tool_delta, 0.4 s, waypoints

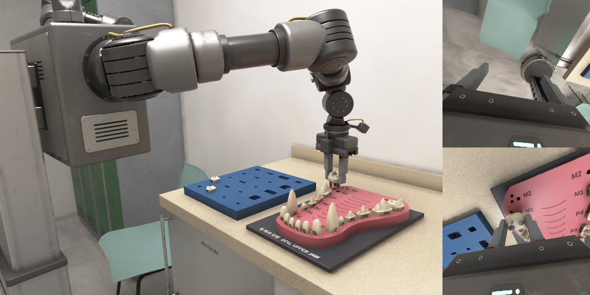R 306 323 940, 0 100 0, 48 0 -88, 39. L -360 132 1416, 0 100 0, 65 0 -76, 110. Base. Camera 400, -1 23 97, 100 5 0

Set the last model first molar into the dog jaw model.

R500500508500500501461 L500500500 B500500500
